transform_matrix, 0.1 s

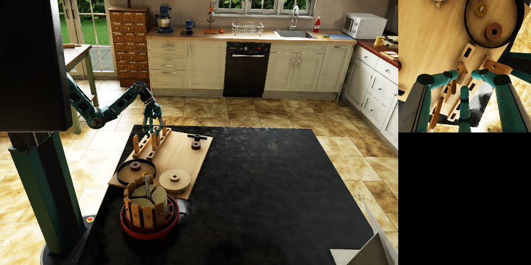R 442 199 142, -1 -18 -98, -100 1 0, 33, tips 0 -25 152, 21 12 152, -22 13 152. Base. Camera 977 -1010 952, -19 83 -53, 97 24 2
matrix: -0.013 -1.000 -0.006 0.442 -0.983 0.014 -0.182 0.199 0.182 0.004 -0.983 0.142; gripper: 0.033; thumb: 0.000 -0.025 0.152; index: 0.021 0.012 0.152; middle: -0.022 0.013 0.152
base: 0.000 0.000 0.000

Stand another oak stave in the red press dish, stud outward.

matrix: -0.013 -1.000 -0.004 0.442 -0.984 0.014 -0.180 0.199 0.180 0.002 -0.984 0.132; gripper: 0.024; thumb: 0.000 -0.020 0.152; index: 0.017 0.009 0.153; middle: -0.018 0.011 0.152
